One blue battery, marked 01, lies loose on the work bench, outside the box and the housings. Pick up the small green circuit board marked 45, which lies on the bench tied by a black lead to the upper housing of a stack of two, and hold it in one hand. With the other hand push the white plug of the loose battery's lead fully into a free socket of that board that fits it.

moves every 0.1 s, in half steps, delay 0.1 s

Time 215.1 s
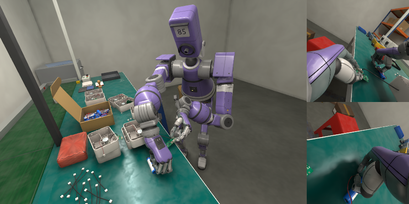C527 R494618345473596494567514428003t518534607i518560608m506543574r490540566e498567436 L512612383427537443438499579007t516458624i515425626m505446623r490460566e593636438

R498502500500500502500
Rt500499500
hold
hold
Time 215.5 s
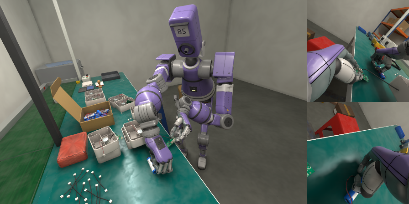C527 R494618345473596494567515428002t518534606i518560608m506543574r490540566e499567436 L512612383427537443438499579007t516458624i515424626m505446623r490460566e594636438

Re510496497
Rt500499500
hold
hold
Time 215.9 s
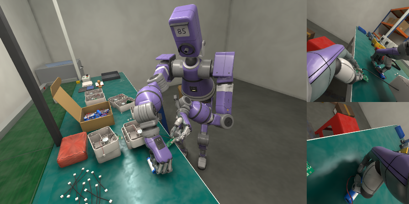C527 R494618346473596494567515428003t517534606i518560608m506543574r490540566e500566436 L512612383427537443438499579007t516458624i515424626m505446623r490460566e594636438

hold
hold
R498498494494504496500e451520509
R498498496489508493500
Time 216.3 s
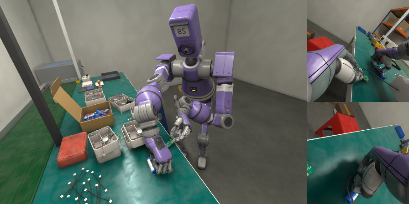C527 R494619346473596494567515428003t517533606i518560608m506543574r490540566e500566436 L512612383427537443438499579007t516458624i515424626m505446623r490460566e594636438

R496502502487508491500
R498502504487508489500
R500504504487508489500
R498504504487508489500t500500501
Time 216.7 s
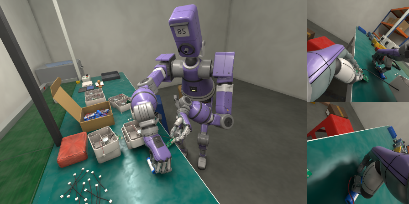C527 R494618345477597488564505423003t517533606i518560608m506543574r490540566e484573441 L512612383427537443438499579007t516458624i515424626m505446623r490460566e594636438

R498504502491506493500
hold
Rt500501500
hold
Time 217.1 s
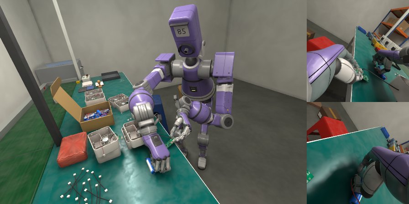C527 R494618345481597483560498420003t518533607i518560608m506543574r490540566e478576444 L512612383427537443438499579007t516458624i515424626m505446623r490460566e594636438

hold
hold
hold
Rt500500499
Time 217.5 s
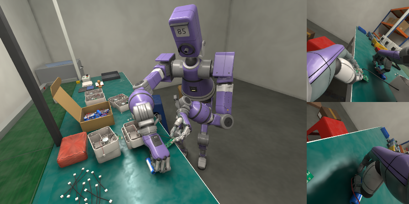C527 R494618345482597483561497420003t518534607i518560608m506543574r490540566e478576444 L512612383427537443438499579007t516458624i515424626m505446623r490460566e594636438

hold
hold
hold
hold
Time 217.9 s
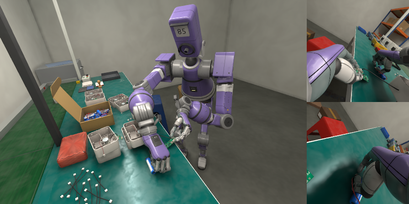C527 R494618345482597483561497420003t518534606i518560608m506543574r490540566e478576444 L512612383427537443438499579007t516458624i515424626m505446623r490460566e594636438

hold
hold
Rt500499501
hold
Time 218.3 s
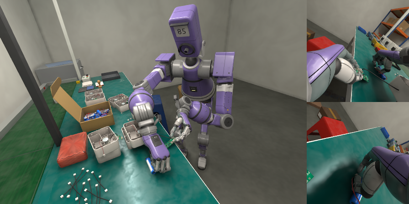C527 R494618345482597483561497420003t518534606i518560608m506543574r490540566e478576444 L512612383427537443438499579007t516458624i515424626m505446623r490460566e594636438

hold
hold
hold
hold
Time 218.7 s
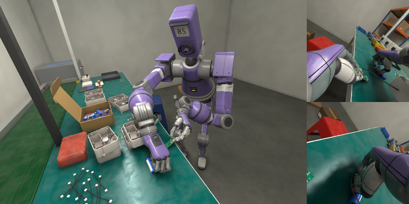C527 R494618345482597483561497420003t518533607i518560608m506543574r490540566e478576444 L512612383427537443438499579007t516458624i515424626m505446623r490460566e594636438

R500500500502492498500
R498500500506486494500
R498502500508484493500t500501500
R500502500506484494500
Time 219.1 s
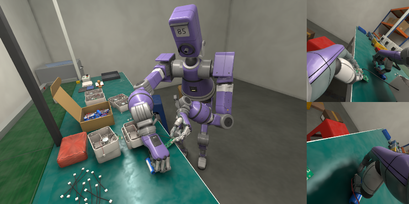C527 R493618345484597484564498424003t518533607i518560608m506543574r490540566e480575443 L512612383427537443438499579007t516458624i515424626m505446623r490460566e594636438

R502500502504490496500
hold
R500500500
hold
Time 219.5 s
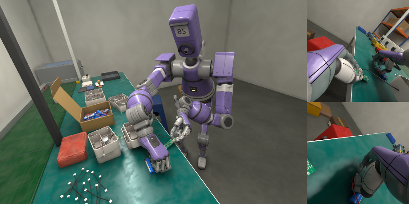C527 R494618346489598486570498428002t518534607i518560608m506543574r490540566e484574441 L512612383427537443438499579007t516458624i515424626m505446623r490460566e594636438

Rt499499499
hold
hold
hold
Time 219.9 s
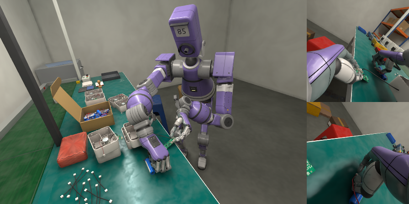C527 R494618346488598486570498428003t517534606i518560608m506543574r490540566e485574441 L512612383427537443438499579007t516458624i515424626m505446623r490460566e594636438

hold
hold
R500490500t501500501
R500480500
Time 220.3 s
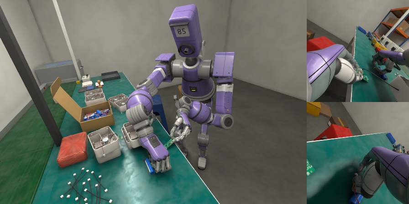C527 R494618346488598486570498428003t517533606i518560608m506543574r490540566e485574441 L512612383427537443438499579007t516458624i515424626m505446623r490460566e594636438

R500476500500502498500
R500480500500508498500
R500486500498520496500
R500494502496532494500
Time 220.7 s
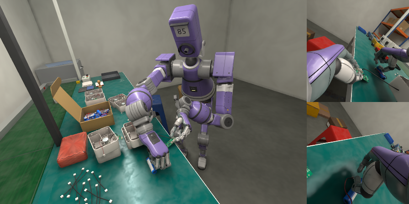C527 R494614345489598486568497427003t518533607i518560608m506543574r490540566e483572441 L512612383427537443438499579007t516458624i515424626m505446623r490460566e594636438

R500500502496538494500
R500500500496538494500e467504518
R500498500495538492500
R500498502495538492500
